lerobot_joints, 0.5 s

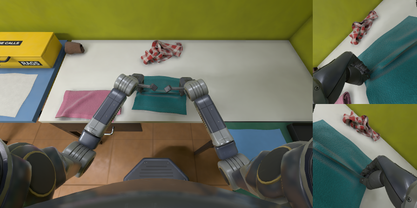R joints 39 14 -61 95 -4 -66 26, 506 -135 799, 4 0 -100, 100 -2 4, 1, tips 15 35 125, 21 51 126, 2 51 126, -13 47 122, -28 49 109. L joints 26 20 -55 89 1 -64 25, 525 82 801, 4 -1 -100, -99 13 -4, 1, tips 15 -35 125, 21 -50 125, 2 -53 126, -13 -48 122, -28 -49 110. Torso joints 597. Base. Head 0 62. Camera 96 0 1439, 47 0 -88, 0 -100 0
{"right_j1.pos": 39.5, "right_j2.pos": 14.1, "right_j3.pos": -60.6, "right_j4.pos": 94.5, "right_j5.pos": -4.0, "right_j6.pos": -65.7, "right_j7.pos": 26.2, "right_grip.pos": 1, "right_thumb_x.pos": 15.1, "right_thumb_y.pos": 34.8, "right_thumb_z.pos": 124.8, "right_index_x.pos": 21.5, "right_index_y.pos": 50.8, "right_index_z.pos": 125.8, "right_middle_x.pos": 1.5, "right_middle_y.pos": 51.3, "right_middle_z.pos": 125.8, "right_ring_x.pos": -12.9, "right_ring_y.pos": 47.4, "right_ring_z.pos": 122.0, "right_little_x.pos": -28.0, "right_little_y.pos": 49.1, "right_little_z.pos": 109.5, "left_j1.pos": 25.9, "left_j2.pos": 20.0, "left_j3.pos": -54.7, "left_j4.pos": 88.6, "left_j5.pos": 1.0, "left_j6.pos": -63.7, "left_j7.pos": 25.0, "left_grip.pos": 1, "left_thumb_x.pos": 14.9, "left_thumb_y.pos": -35.0, "left_thumb_z.pos": 124.9, "left_index_x.pos": 20.6, "left_index_y.pos": -49.9, "left_index_z.pos": 125.4, "left_middle_x.pos": 1.5, "left_middle_y.pos": -52.6, "left_middle_z.pos": 126.3, "left_ring_x.pos": -12.6, "left_ring_y.pos": -47.7, "left_ring_z.pos": 122.0, "left_little_x.pos": -28.0, "left_little_y.pos": -49.0, "left_little_z.pos": 109.5, "t1.pos": 597.4, "forward.pos": 0.0, "left.pos": 0.0, "turn_left.pos": 0.0, "pan.pos": -0.1, "tilt.pos": 62.0}

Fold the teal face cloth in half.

{"right_j1.pos": 38.2, "right_j2.pos": 19.2, "right_j3.pos": -60.8, "right_j4.pos": 99.7, "right_j5.pos": -0.5, "right_j6.pos": -73.8, "right_j7.pos": 27.8, "right_grip.pos": 0, "right_thumb_x.pos": 20.0, "right_thumb_y.pos": 72.5, "right_thumb_z.pos": 106.4, "right_index_x.pos": 18.4, "right_index_y.pos": 28.9, "right_index_z.pos": 115.0, "right_middle_x.pos": 4.8, "right_middle_y.pos": 40.6, "right_middle_z.pos": 119.9, "right_ring_x.pos": -12.8, "right_ring_y.pos": 47.3, "right_ring_z.pos": 121.8, "right_little_x.pos": -27.9, "right_little_y.pos": 49.0, "right_little_z.pos": 109.5, "left_j1.pos": 24.6, "left_j2.pos": 23.0, "left_j3.pos": -53.4, "left_j4.pos": 94.0, "left_j5.pos": 2.8, "left_j6.pos": -71.5, "left_j7.pos": 25.5, "left_grip.pos": 0, "left_thumb_x.pos": 19.9, "left_thumb_y.pos": -72.7, "left_thumb_z.pos": 106.7, "left_index_x.pos": 18.6, "left_index_y.pos": -28.3, "left_index_z.pos": 114.6, "left_middle_x.pos": 4.6, "left_middle_y.pos": -39.9, "left_middle_z.pos": 119.9, "left_ring_x.pos": -12.5, "left_ring_y.pos": -48.0, "left_ring_z.pos": 121.8, "left_little_x.pos": -27.8, "left_little_y.pos": -49.4, "left_little_z.pos": 109.5, "t1.pos": 597.2, "forward.pos": 0.0, "left.pos": 0.0, "turn_left.pos": 0.0, "pan.pos": -0.1, "tilt.pos": 61.9}
